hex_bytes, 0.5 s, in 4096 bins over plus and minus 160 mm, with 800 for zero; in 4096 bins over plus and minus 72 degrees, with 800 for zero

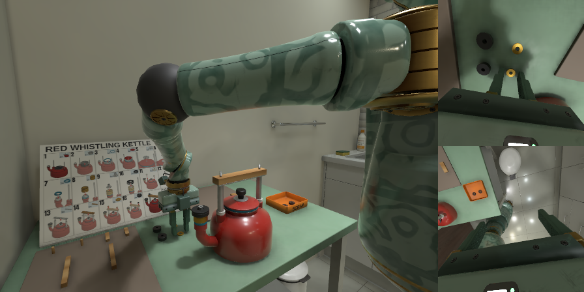R 499 -66 825, -2 100 2, 84 1 54, 110. L -118 326 559, 1 100 0, 84 -1 54, 28. Base. Camera 345, 0 13 99, 100 0 0

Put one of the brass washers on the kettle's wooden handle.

8008008008008008000007FC7F9849800800800BE1800800800
